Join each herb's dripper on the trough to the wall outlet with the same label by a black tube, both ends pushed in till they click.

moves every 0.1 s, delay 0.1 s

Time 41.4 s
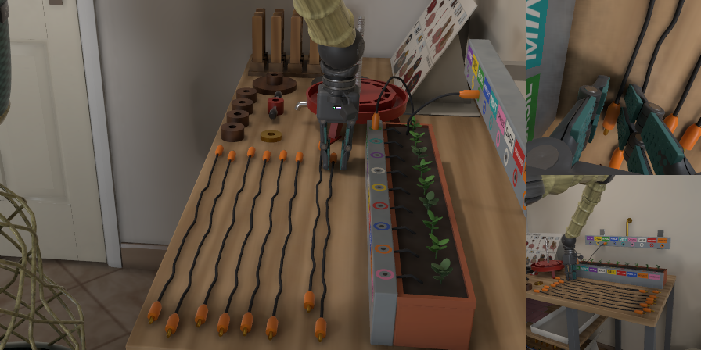C526 R535655580500600500401500511022e488517504

R500503500
hold
R500503500499500500490
R500503500499500500490
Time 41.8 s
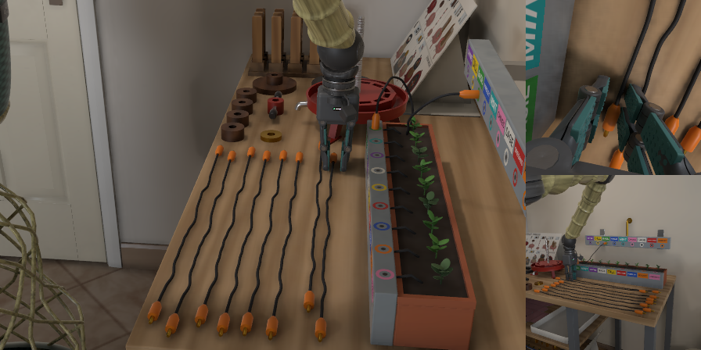C526 R535655580500600500401500511022e488518504

R500503500500500500483
hold
hold
hold
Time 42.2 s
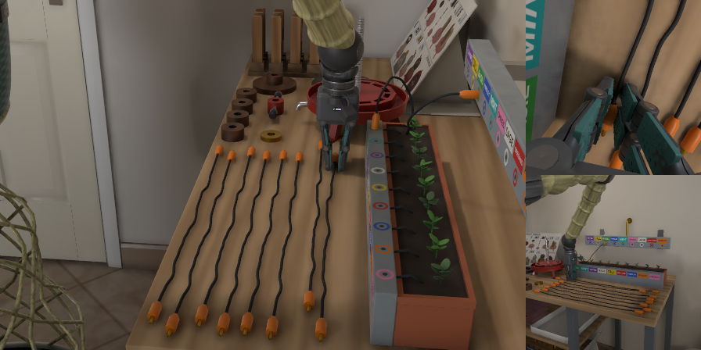C526 R535656580500600500401500511013e488518504

hold
hold
R500486500
R500468500
R501448501e492469488
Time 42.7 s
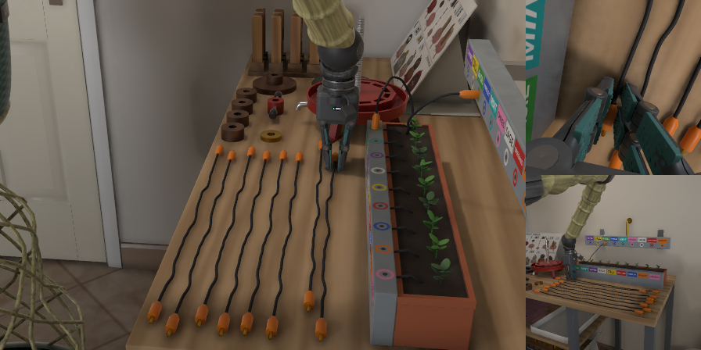C526 R535654580500600500401500511013e487516504

R500438500e489465484
R502434498500502501500e487462484
R503434496500504501500e486463484
R508436491499509501500e485466483
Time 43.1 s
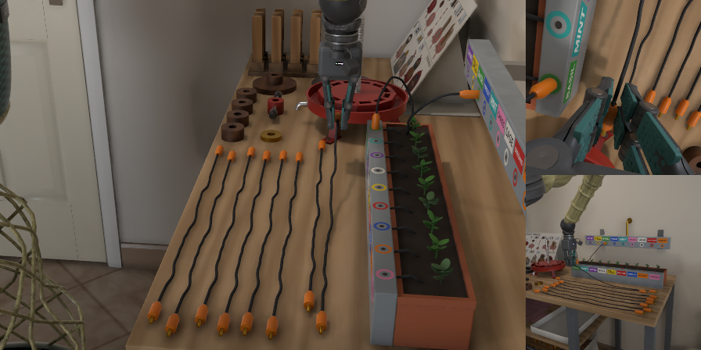C526 R536629580500600500401500512013e483501498

R513441484499515500500e485470483
R520452474500523500500
R526465466500530500500
R530479462500534501500
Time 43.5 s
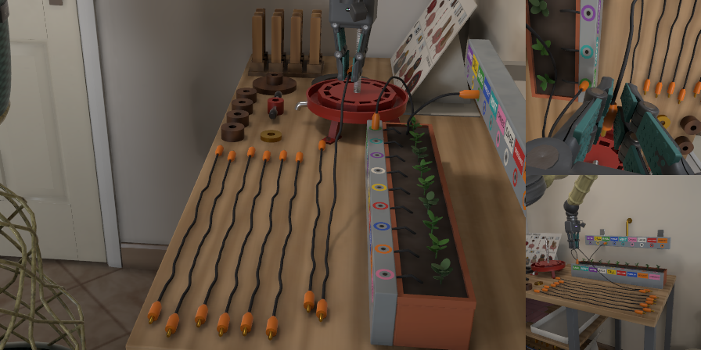C526 R541604573500600500406500534013e476487491

R530489462500534500500
R530493462499534500500e498499491
R529493462499535500500
R529494461500535500500
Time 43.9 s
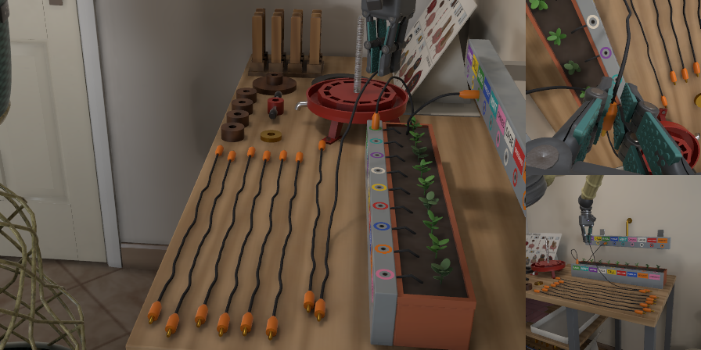C526 R554597556499600500434499575013e474484486

R527494458500533499500
R521496450499531499500e497498485
R515498442499529500500e495498477
R511506439500524500500e495501474
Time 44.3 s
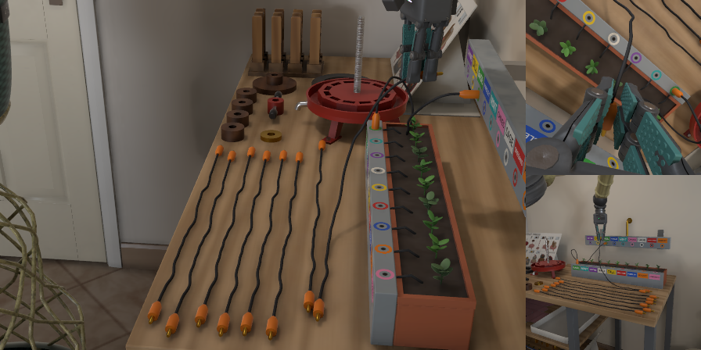C526 R565595537500600500479500598013e473484481

R509514443500518500500e498506475
R513522460499512500500e505515486
R518524479499507500500
R513517492499504500500
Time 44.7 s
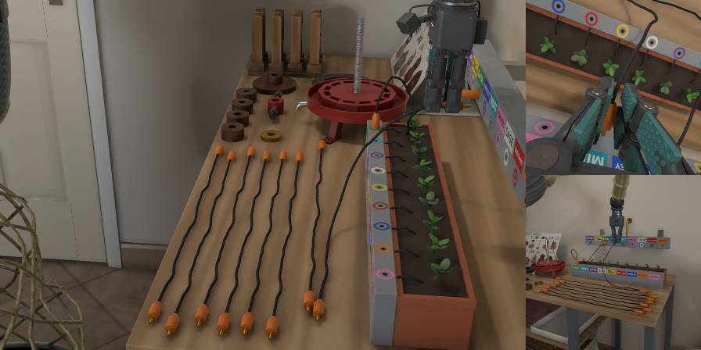C526 R570601514499600501508499600013e473487472

hold
hold
hold
hold
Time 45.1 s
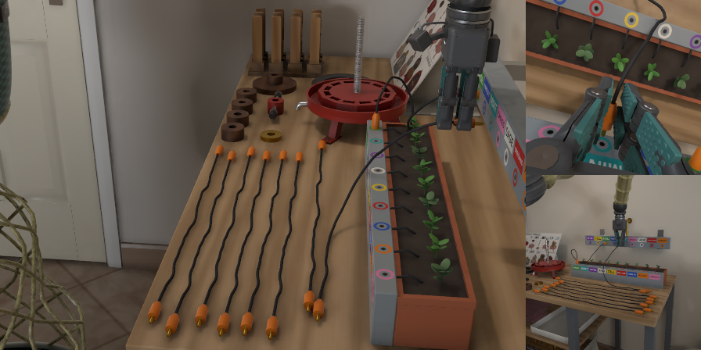C526 R574605512499600500512500599013e475491473

hold
R500501501
R500500502
hold
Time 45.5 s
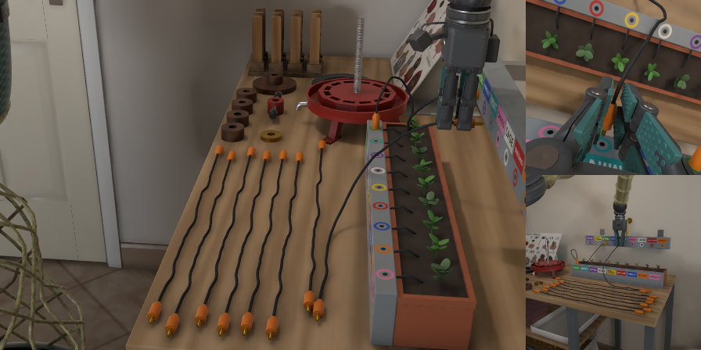C526 R574605512499600500512500599013e475491473

hold
hold
hold
R503498500500499499500
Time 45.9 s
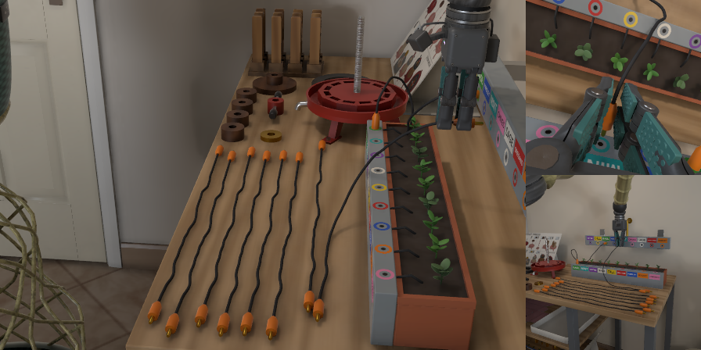C526 R574605512499600500512500599013e475491473

R507498500
R508499500
R507500500
R507499499
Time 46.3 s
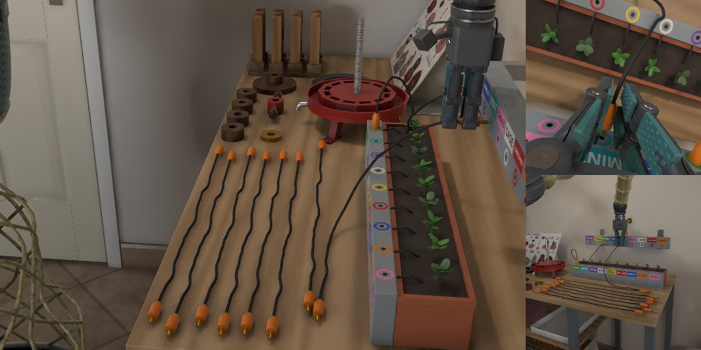C526 R576605512500600500511500599013e476492474

R506498499
R504499500
hold
hold
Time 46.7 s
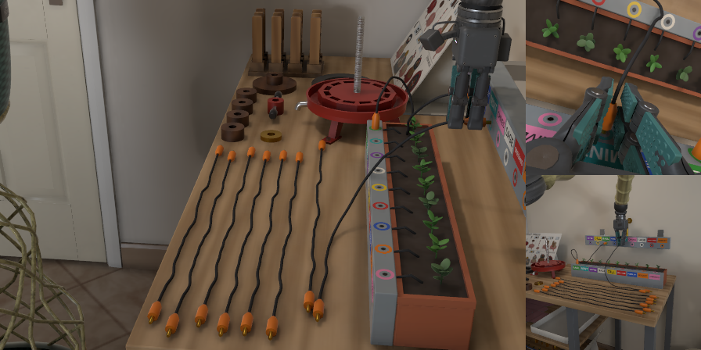C526 R578605512499600500511500599013e477494474

hold
R506500499
R510500499
R512499499
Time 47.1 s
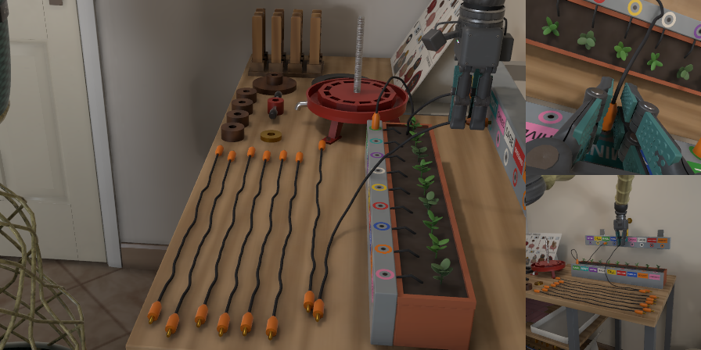C526 R579605512499600501510500599013e477495475

R514500499
R514500498
R513500498
hold
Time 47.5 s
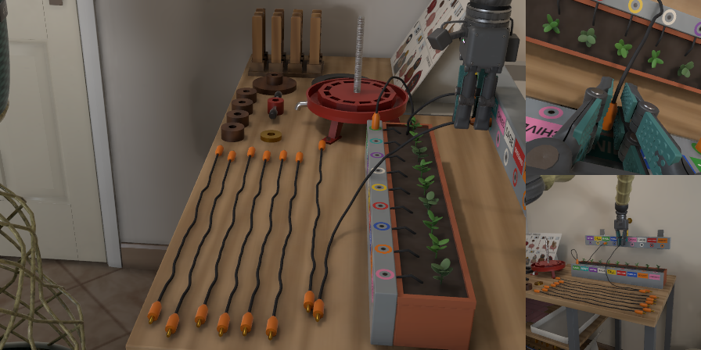C526 R580605512498600501511500599013e479497476

R512500498
R507500499499500496500
R502500499
R501500499
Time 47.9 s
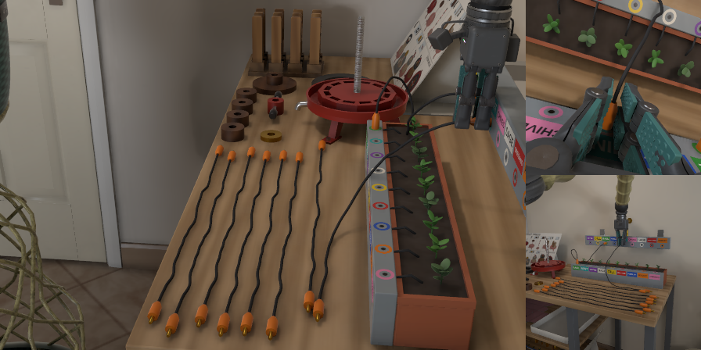C526 R581605512498600500511500599013e479497476

hold
R502499500
hold
R500500500500500500500
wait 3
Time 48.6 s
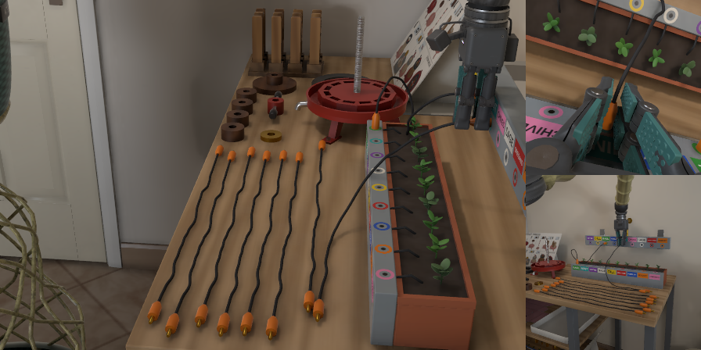C526 R580605512499600500511500599013e478496476

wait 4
R500500500500500500513
hold
hold
R499499501
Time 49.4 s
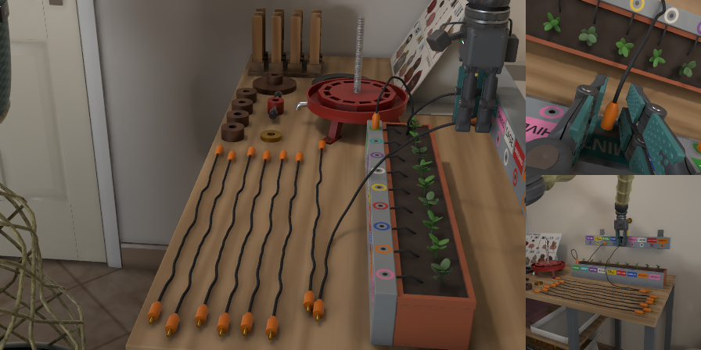C526 R581605511499600500511500599026e478496476

hold
R496483500500501499500
R491458498500503499504
R477455488500512500500
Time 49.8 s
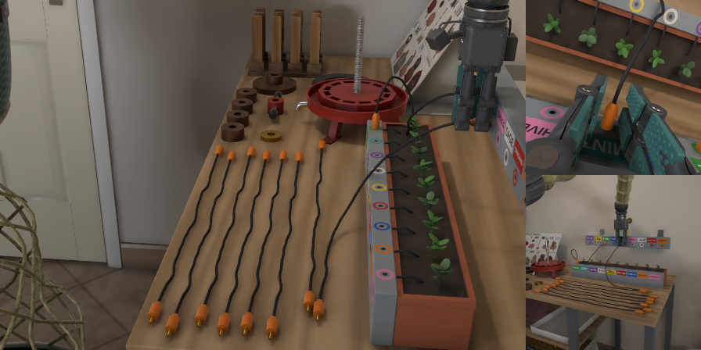C526 R580603511500600500511500599026e477494475

R461476475500524500507e472460478
R454498466500531500500e471464476
R453507462500534501503e472467480
R453509463500535501500e473470485
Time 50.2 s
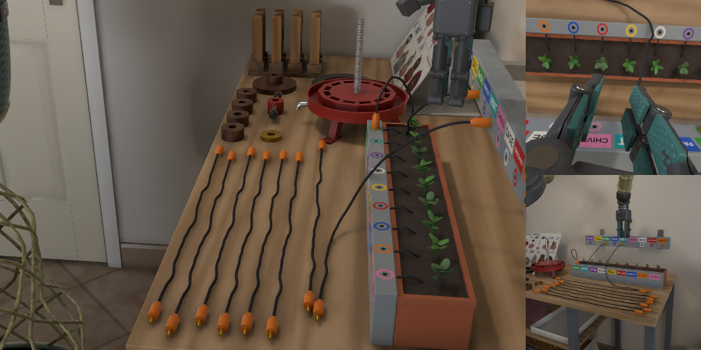C526 R566591502501600500540499591033e465477468

R452508464499535501504e473471488
R452507464499534501500
R453507463500534500503
R453510463500534500500
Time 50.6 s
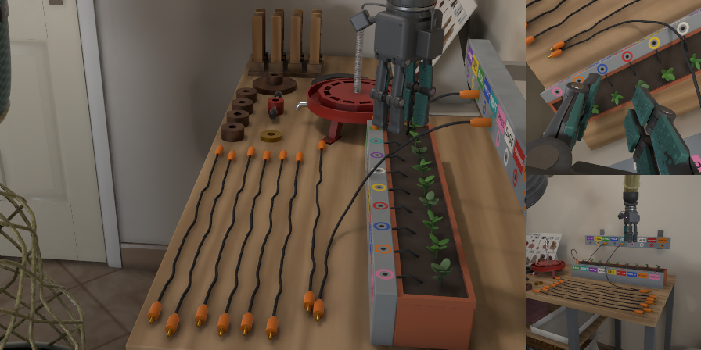C526 R546595486501600500580500560040e454464462

R453512464499534501500e480480501
R457523467499531501500
R463538472500526501500
R473551479500520501500
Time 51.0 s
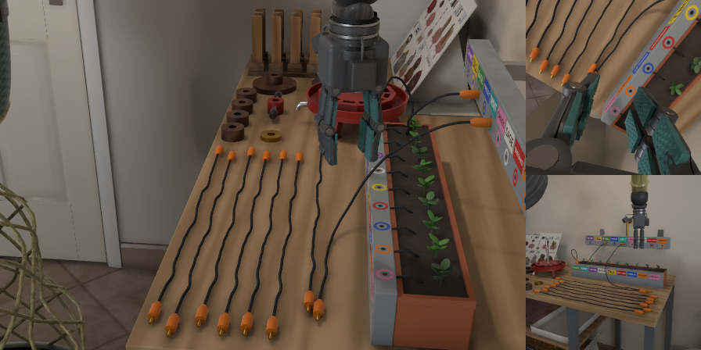C526 R526601471501600500599499514043e445455462

R482559486499514501503e527525504
R489555492499508500500
R493545496500504500500
R496529498500502500500
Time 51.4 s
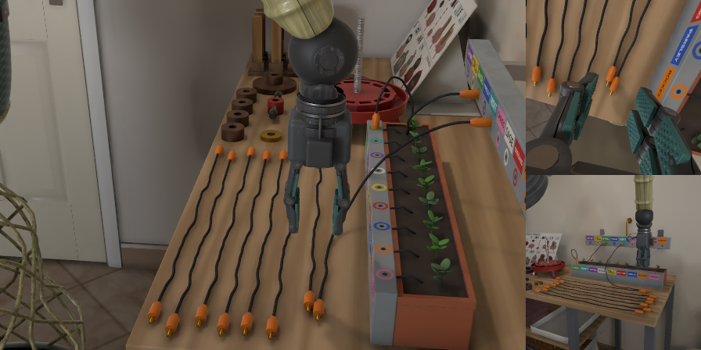C526 R517625464500600500600500491046e454464462

R498512499
hold
hold
hold
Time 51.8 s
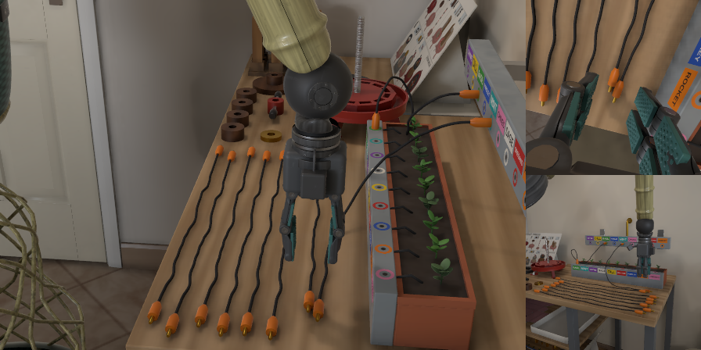C526 R516633463500600500599500489046e459469463

hold
hold
R500498500
hold
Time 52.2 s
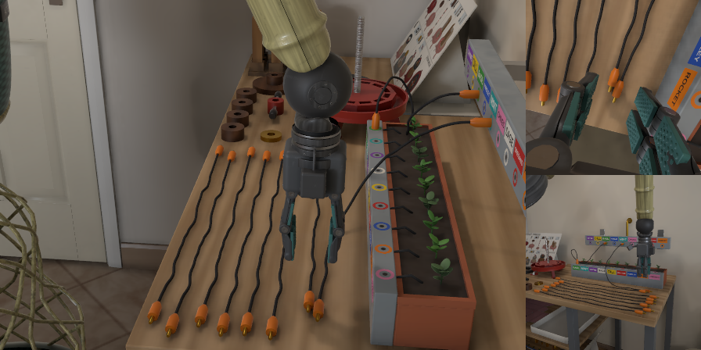C526 R516633463500600500599500489046e459469463

hold
hold
R501509491500501500488
R503517482500501500474
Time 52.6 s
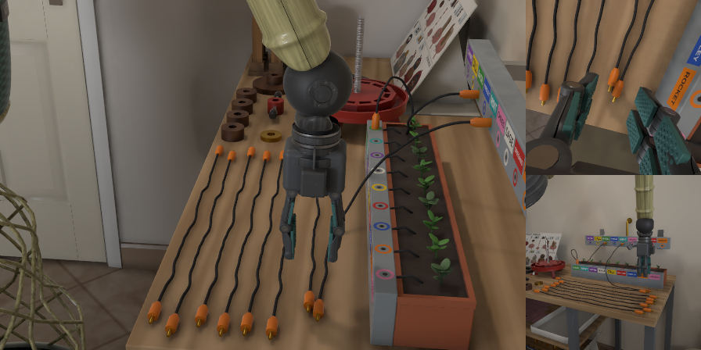C526 R516632463500600500599500489046e458469463

R504524475500502500500
R504526473500502500467
R503530478
R502531486e511527487
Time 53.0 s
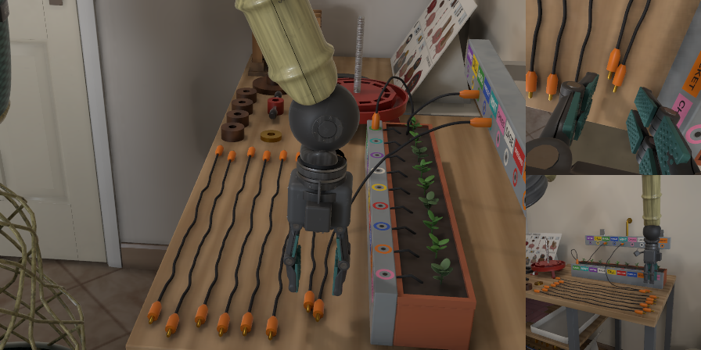C526 R518642453500600500599500487041e462477456

R501524494
R500515498
R500509501
R499507501
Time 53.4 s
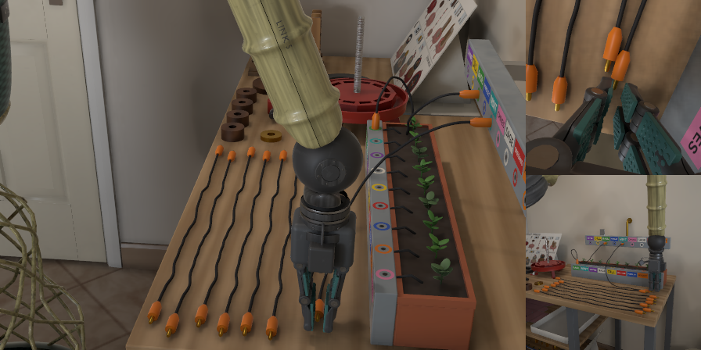C526 R519652449500600500599500487013e466486453

R500508501
R501508500500501499487
R502507500
hold
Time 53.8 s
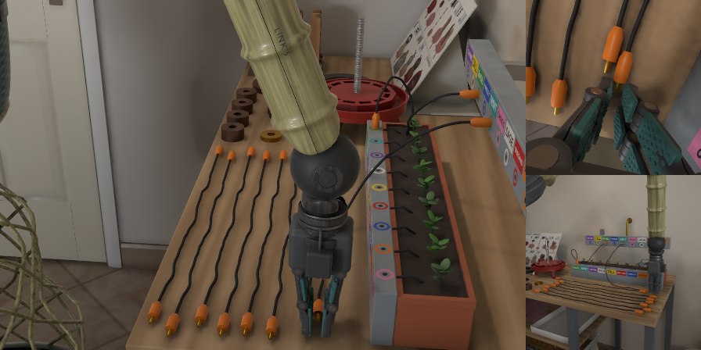C526 R518654449500600500599500487013e466488452

R501505501499500500500
hold
R503505500
R506505500499499500500
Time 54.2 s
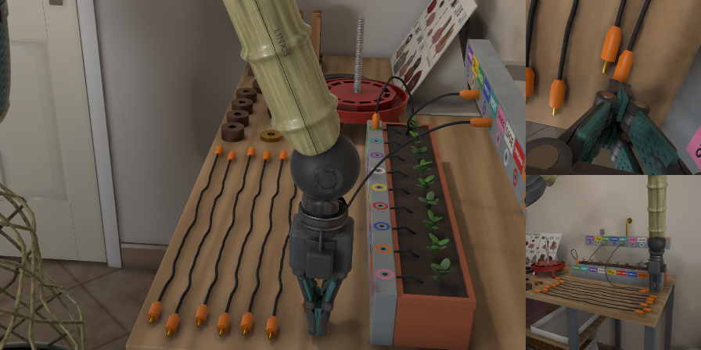C526 R518654449500600501599500486000e466488451

R507504500
R507504500499499500500
R508504500499499500500
R506504500499499500513
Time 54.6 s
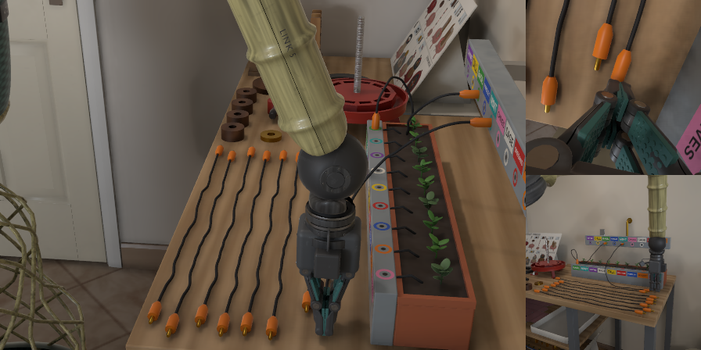C526 R521654449500600501599500488000e467489451

hold
hold
hold
R500504500
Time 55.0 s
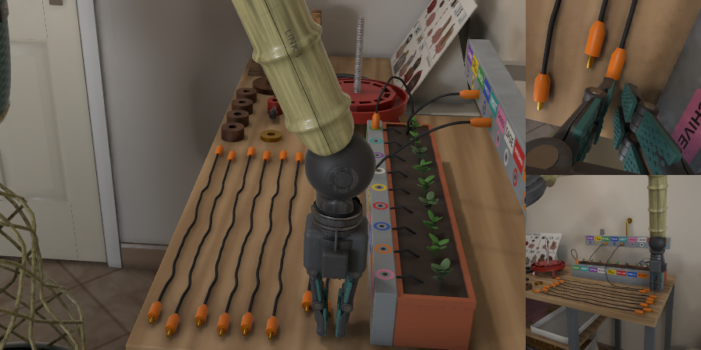C526 R523653449500600501599500489012e467489451

R500499500
R500492500
R497479501499500500500
R494470502e487476501
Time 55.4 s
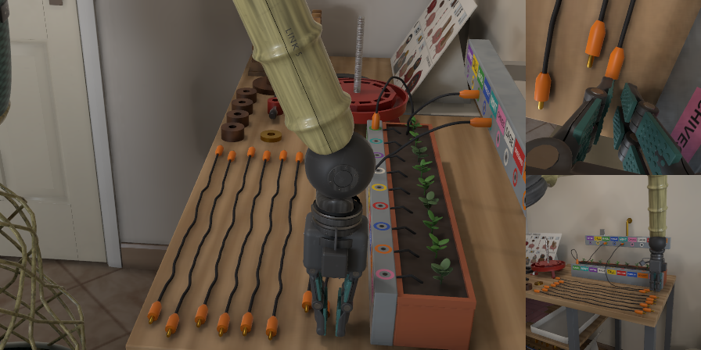C526 R523653449500600500599500489013e466488452

R495478502
hold
hold
hold
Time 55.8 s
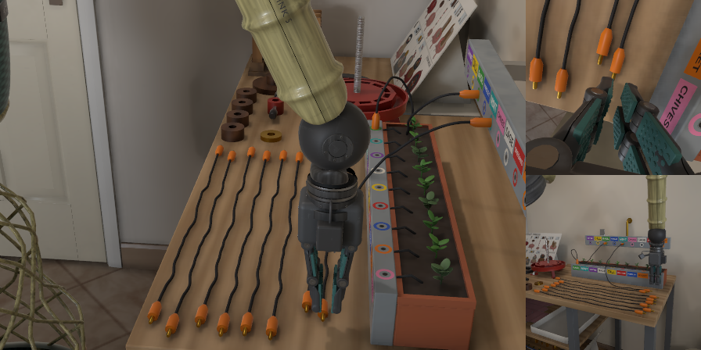C526 R521644449501600500599499489013e463481452

R500484518500500500521
R501470534500500500533
R502469537
R501478529
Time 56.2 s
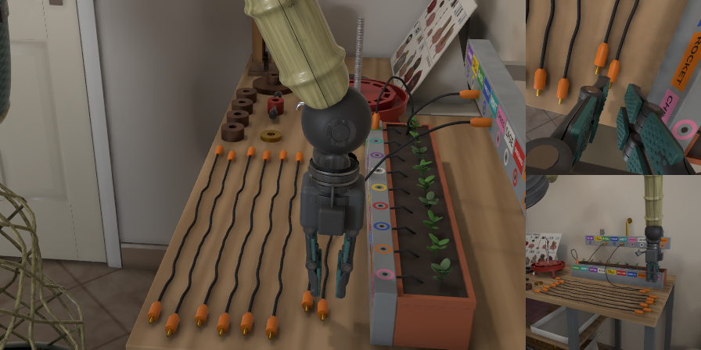C526 R522639456500600500599500489031e462476458

R501488515
hold
hold
hold
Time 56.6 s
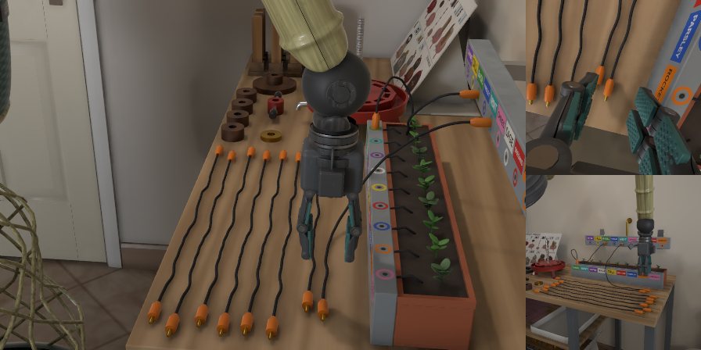C526 R522633463500600500599500489046e460471463

hold
hold
R501508509500500500492e506506504
R503517518500500500481e512512511
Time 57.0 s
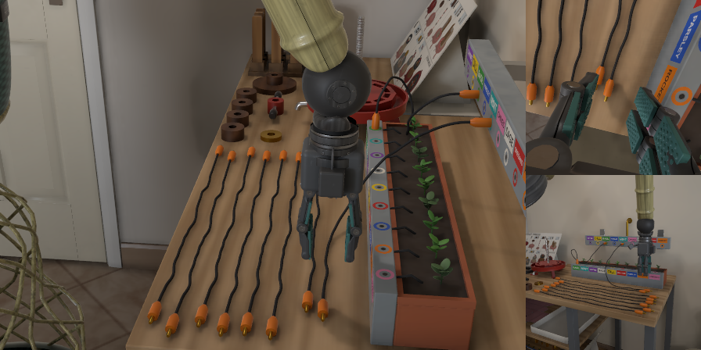C526 R522632463500600500599500489046e460471463

R504523524e516516517
R504525525500500500494e518518519
R504527521e518520516
R502529515e517522512
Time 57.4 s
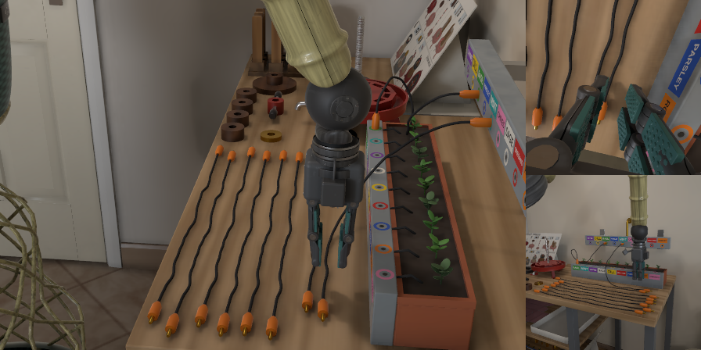C526 R524642472500600500599500489022e467478469

R501524508e512518506
R500515502e507512502
R500510500e504508500
R499509500e504508499
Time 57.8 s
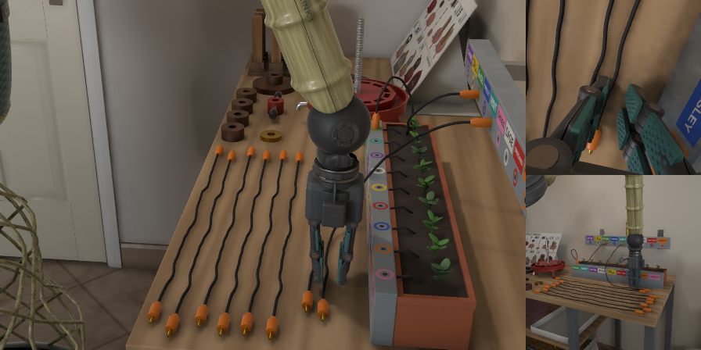C526 R525652476500600500599500488022e472486473

R500508500e504507500
R500507500e503505500
Re502503500
hold
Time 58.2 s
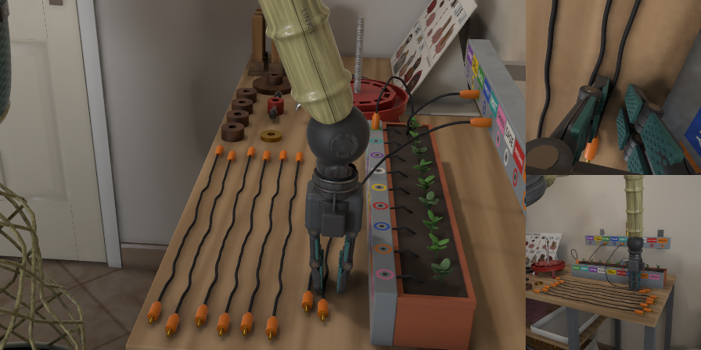C526 R525655476500600500599500488022e474489473

R499501501500500500478
hold
hold
hold
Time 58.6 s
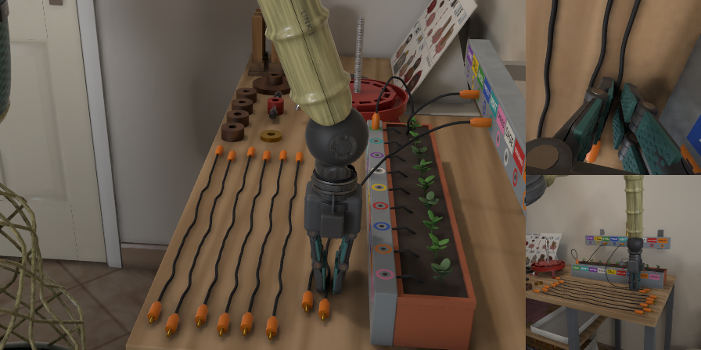C526 R524656476500600500599500488004e474489473

R500499500
hold
R501499500
R502500500
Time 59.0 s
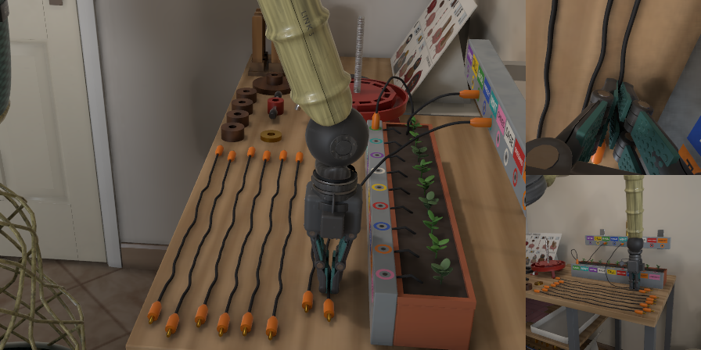C526 R524656476500600500599500488003e474489473

R506500500
R511500499
R511499499499500500519
hold
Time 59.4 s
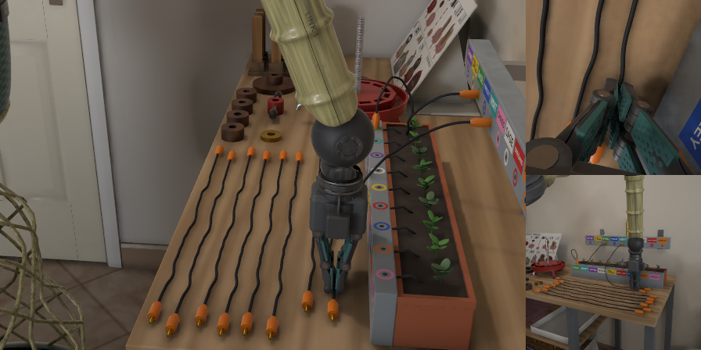C526 R527656476500600500599500488003e475490473

hold
hold
R501501500
hold
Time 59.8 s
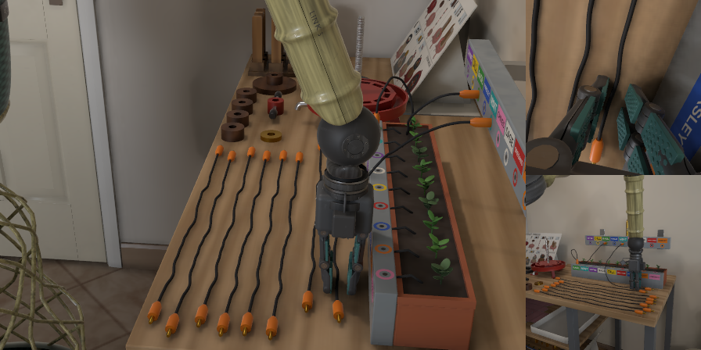C526 R528655476500600499599500488022e475490474

hold
hold
R498500493500499500500
R497500485500498500500
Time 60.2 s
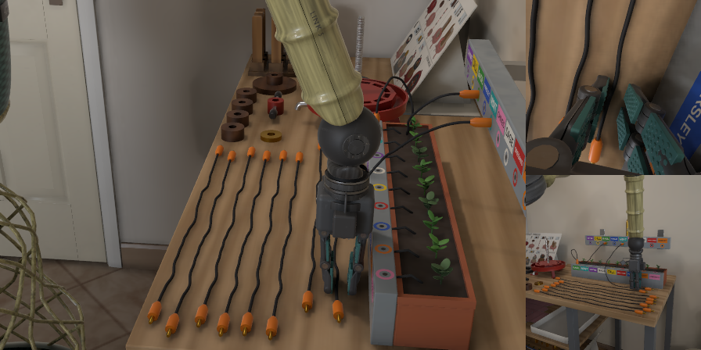C526 R529655476500600500599500489022e475490473

R496500478500497500500e494501477
R495500476500496500500e493501475
R495500478500496500500e494501480
R496501483500497500500e496502485
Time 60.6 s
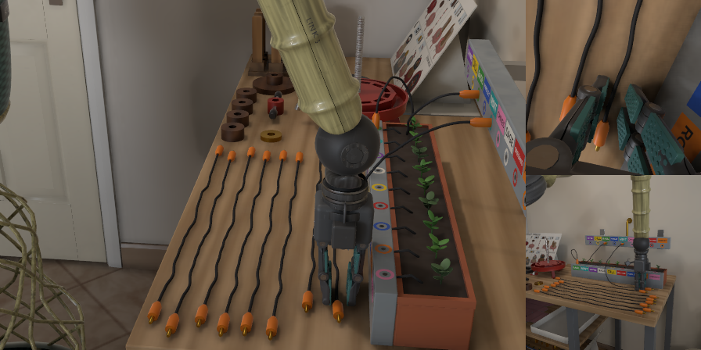C526 R527655468500600500600500493023e473490465

R498502490e498502492
R499503496
hold
hold
